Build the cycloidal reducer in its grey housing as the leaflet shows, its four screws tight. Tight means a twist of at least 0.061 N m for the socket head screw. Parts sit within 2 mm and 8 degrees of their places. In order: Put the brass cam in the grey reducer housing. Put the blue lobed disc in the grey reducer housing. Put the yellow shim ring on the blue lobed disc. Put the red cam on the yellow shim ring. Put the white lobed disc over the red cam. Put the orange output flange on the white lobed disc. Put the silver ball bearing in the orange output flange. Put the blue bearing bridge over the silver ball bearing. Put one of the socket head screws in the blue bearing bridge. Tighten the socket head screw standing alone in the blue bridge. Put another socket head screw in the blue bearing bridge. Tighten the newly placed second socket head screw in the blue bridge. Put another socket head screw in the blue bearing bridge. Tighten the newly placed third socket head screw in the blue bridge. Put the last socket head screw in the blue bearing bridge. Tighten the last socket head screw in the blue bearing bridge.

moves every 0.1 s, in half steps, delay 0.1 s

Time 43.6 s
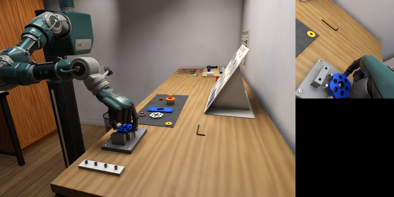C517 R476566393501600500594499466033t515515624i515580625m507545563r490543556l478542551e372520417

R499490503t502515498i501485498
hold
R499496503
hold
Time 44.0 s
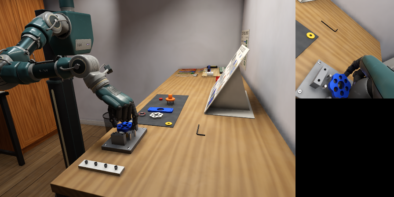C517 R476565393501600500594499466033t516515624i514580625m507545563r490543556l478542551e372519416

hold
R498500501
R500504500498496501500
R500506500496494502500
R498504501
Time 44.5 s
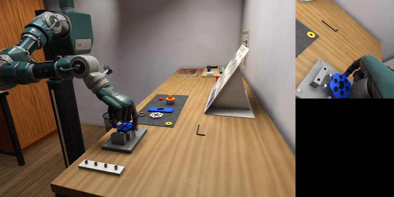C517 R476565393500600500595500468033t516515624i514580625m507545563r490543556l478542551e372519416

R497504504
R497506504
R499508503
R498510501
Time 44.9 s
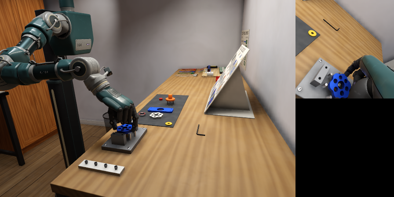C517 R476567392500600499595500469033t516515624i514580625m507545563r490543556l478542551e372519417

R499508503
R499508503
R499508503
R499508503
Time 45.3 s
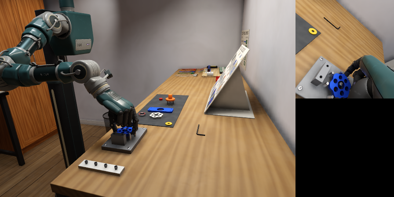C517 R476569392500600499595500469033t516515624i514580625m507545563r490543556l478542551e372520417

R499508503t500515498i502485498
R499508503
R499508503
R499508503
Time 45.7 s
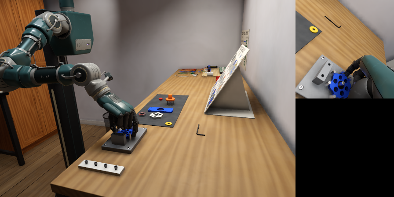C517 R476571392500600499595500469033t516514624i515580625m507545563r490543556l478542551e372521418

hold
R499500503
R499498503
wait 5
Rt500508499i501492499
Rt500501500i500499500
Rt500499500i500501500
Rt500498500i500501500
Rt500498500i500502500
Rt500498500i500502500
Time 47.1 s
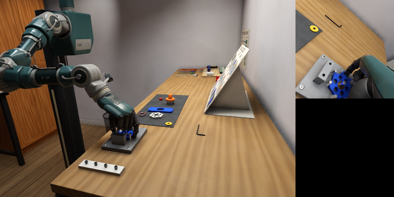C517 R476572392500600499595500469037t515512624i515582625m507545563r490543556l478542551e373522418

Rt500495500i500504500m500499504r500499502l500499501
Rt500496500m500498507r500498506l501498505
Rm500499507r500499505l500499504
Rm500500506l500499502
R499494503m500501504r500500502l500500502
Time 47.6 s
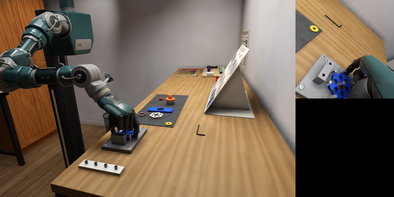C517 R476572392500600499595500469042t515508625i515586625m507543569r490541561l478540555e373521418

R499486503r500500502
R499476503m500500502r500500502
R499468503r500500502l500500502
R499460503
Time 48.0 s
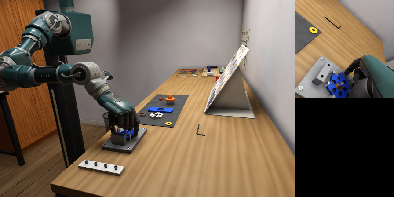C517 R476570392500600499595500469043t515507624i515586625m507544574r490541563l478540557e372520417

R499454503
R496464502r500499501l501500501
R499482503
R499494503r500499501
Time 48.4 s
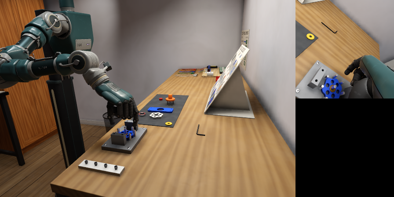C517 R476561392500600499595500469043t515507624i515586625m507543574r490541565l478540559e372517415

hold
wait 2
Rt500496501i501506501
Rt500489500i501513500
Rt500484499i500516499
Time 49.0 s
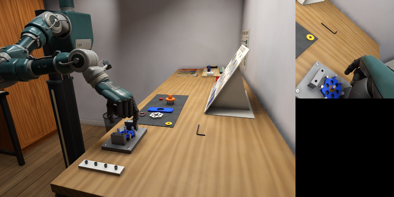C517 R476561392500600499595500469045t515506625i515588626m507543574r490540566l479540559e372517415

Rt500486498i500512498
hold
Rt500497499
hold
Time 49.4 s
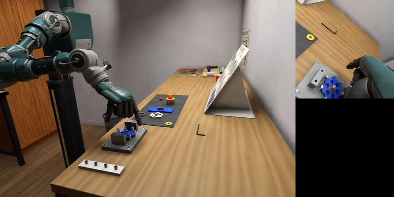C517 R476561392500600499595500469070t515489623i515606624m507543574r490540566l479540559e372517415

hold
R510484511t500509501i500495501
R526470520500498500500t500515502i500489502
R548474534500496500500t500514499i500488501
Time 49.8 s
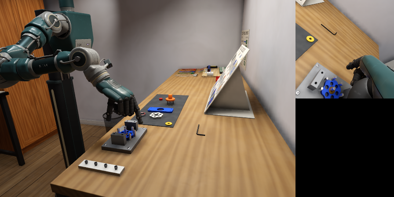C517 R478559393500600499595499469064t515494624i515602625m507543574r490540566l479540559e373517415

R566484547500494500500t500512493i500487495
R576492553499494498500t500511485i500489489
R580496556499494498500t501510485i501488483
R580500556502492499500t501510490i501490488
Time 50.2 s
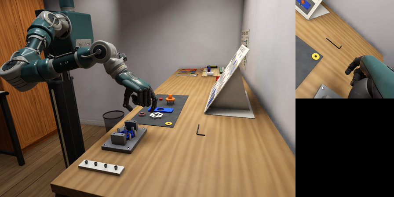C517 R493556403501600499596499473036t515512614i515583617m507543574r490540566l479540559e386522417

R580502556501492497500t500505495i501492494
R576516553499494498500i500497499
R570530550499494498500t500501499
R550546537499494498500t500504500i500497499m500500499r500500499l500500499
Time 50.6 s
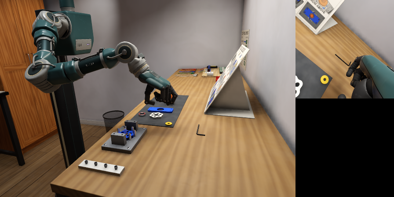C517 R510559414501600500598499478025t516519606i516574608m507543574r490540566l479540559e403526423

R527556522499496498500t500502500i500499500m499500500r499500500l500499500
R510554511t500502500i500497499m500500499r500500499
R500542504t501500500i500500501m500500501r500500501l500500501
R499526503i500498500m500501500r500501500
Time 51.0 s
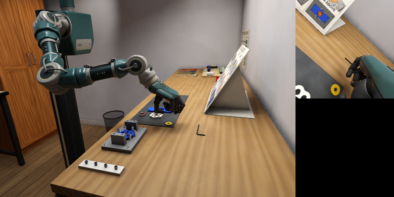C517 R516570418501600500598499481021t516522606i517572607m506543574r490540565l479539559e409530429

R498512501i500501500r500500501
hold
hold
Rm500499500
hold
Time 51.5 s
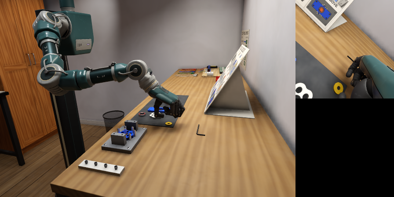C517 R516573418502600500598498480022t517521606i517572607m506543574r490540566l478539560e409531430

hold
R499506503
R496514502
R496520502
R498520501
R499518503
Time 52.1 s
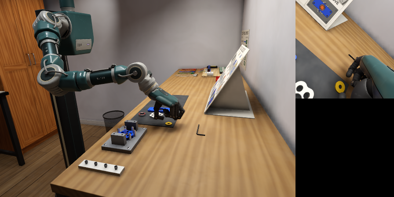C517 R515575418502600500598498480022t517521606i517572607m506543574r490540566l478539560e409532430

R499514503
R497510504
R497506504
hold
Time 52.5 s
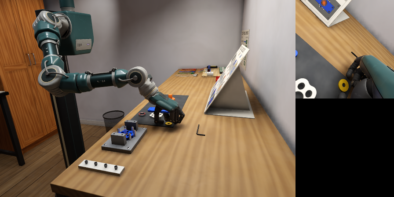C517 R515579418502600500598498480022t517521606i517572607m506543574r490540566l478539560e408532431

hold
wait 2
R501500502
R501502502
R499502503
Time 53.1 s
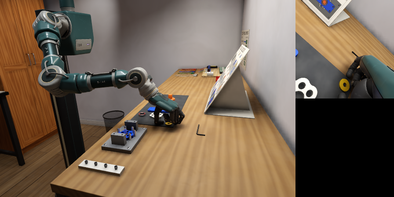C517 R515580418502600500598498480022t517521606i517572607m506543574r490540566l478539560e409533431

R499498503
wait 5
Rt500503500i500497500
R497500504t500505500i500495500
hold
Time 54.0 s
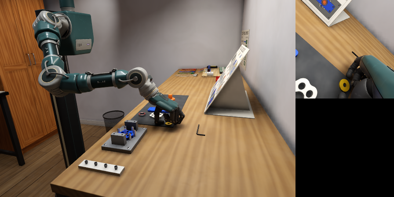C517 R515580418502600500598498480020t517522606i517571607m506543574r490540566l478539560e409533431

R498502501i500495500
Rt500502500i500495500
Rt500502500
Rt500503500i500495500
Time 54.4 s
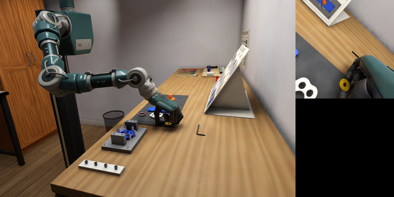C517 R515580418502600500598498480013t517526606i518565607m506543574r490540566l478539560e409533431

Rt501504500
Rt501500500i500500501
Rt500502499i500498499r500500499l500500499
Rt500504498i501497498m500500497r500500497l501500497
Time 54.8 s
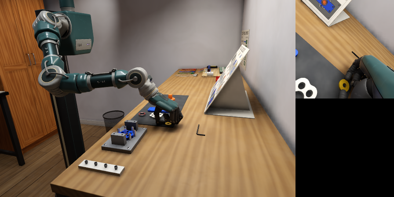C517 R515579418502600500598498480012t517527606i518563608m506543574r490540566l478539560e409533431

Rt500503499
Rm500500497r500500497l501500497
Rm500500497r500500497
Rm500500497r500500497l500500498
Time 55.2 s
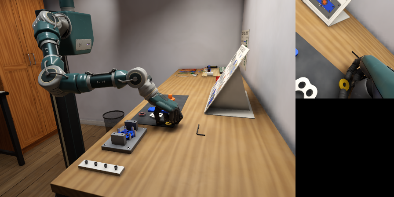C517 R515580418502600500598498480011t518528606i518564608m506543570r490540563l479539556e408533431

R499496503m500500497r500500497l500500498
R499480503
R499458503i500495498m500500497r500501498l500501498
R492434497500498500500
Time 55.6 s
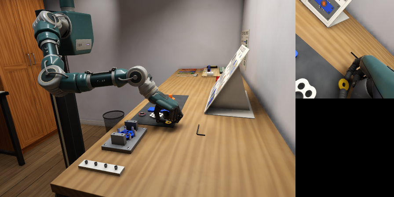C517 R515577418502600500598498480010t518529606i518564608m506543567r490540560l479539554e408532431

R479422490500496500500
R453432472500496500500t499503499i501495499m500501499r500501499l500501499
R429452457500496500500
R416474448500496500500
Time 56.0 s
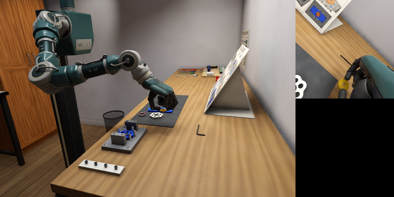C517 R508563414502600499598498483010t518528607i518564608m506544564r490541558l478541552e404528425

R412488446501496502500i501495498r499501499
R414498445501496502500
R418502447500496500500
R423508454500496500500
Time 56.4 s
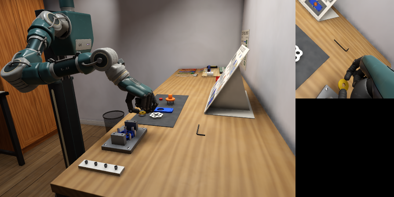C517 R490561401502600500599498486011t517528607i518563608m506544564r490542557l478541552e387523418

R435512459
R455520473
R476526488
R491520496
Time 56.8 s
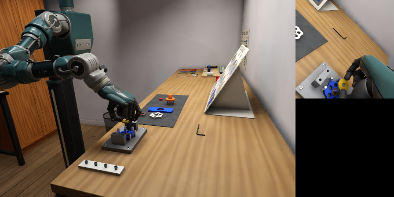C517 R478564393502600500599498487011t517528607i518563608m506544564r490542557l478541552e374518416

R498512501
hold
R497502504
hold
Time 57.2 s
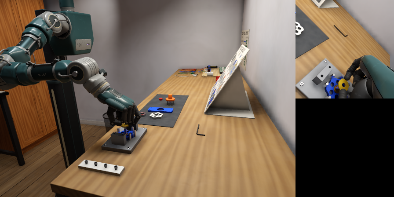C517 R477567393502600500599498487011t517528607i518563608m506544564r490542557l478541552e373519416

hold
hold
R499500503503500501500
R499506503505500502500
R499508503506500504500
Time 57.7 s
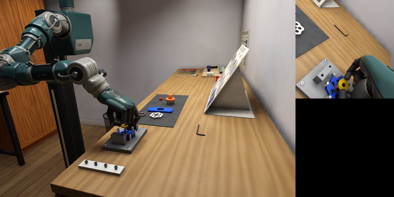C517 R477567393501600501599499487011t517528607i518563608m506544564r490542557l478541552e373519416

R499508503504500504500
R499504503
R499502503
R498504501
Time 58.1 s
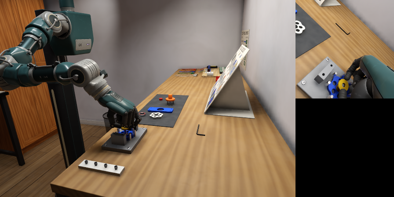C517 R477569393499600504599502487011t517528607i518563608m506544564r490542557l478541552e375520416

R499508503
R499508503
R499508503
R499508503
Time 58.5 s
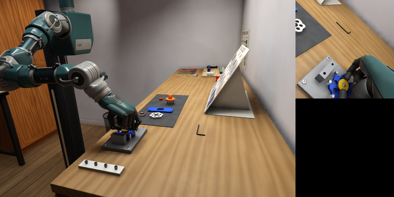C517 R477571393499600504599502487011t517528607i518563608m506544564r490542557l478541552e375520417

R499508503
R499498503
hold
hold
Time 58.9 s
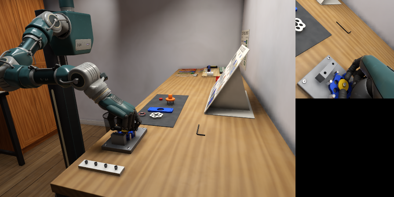C517 R477572393499600504599501487011t517528607i518563608m506544564r490542557l478541552e375521417

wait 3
Rt500502498i501497498
Rt500501499i500499499
Rt500499500i500501500
Rt500498500i500501500
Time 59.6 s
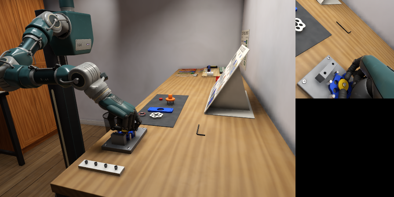C517 R477572393499600504599502487011t518528607i518564608m506544564r490542557l478541552e375521417

Rt500497500i500502500
Rt499497500i499503500
Rt499495500i499507500m500500502r500500501l500500501
Rt500497500i499507500m500499505r500500502l501498503
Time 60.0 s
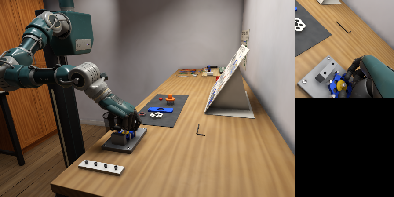C517 R477572393499600504599502487014t517525607i518565608m506544564r490542557l478541552e375521417

Rt500499499i499506500m500499507r500499506l501498503
Rm500500506l500499502
R499498503i499504501m500500504r500500503l500500502
R499490503m500500503r500500502
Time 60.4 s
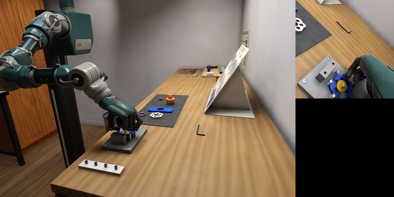C517 R477572393499600504599502487019t517523606i517570607m506543571r490541562l478539555e375521417

R499482503r500500502l501500502
R498472501i500500501r500500502
R498462501i500498500l500500502
R499456503i500497499r500499501l500500502
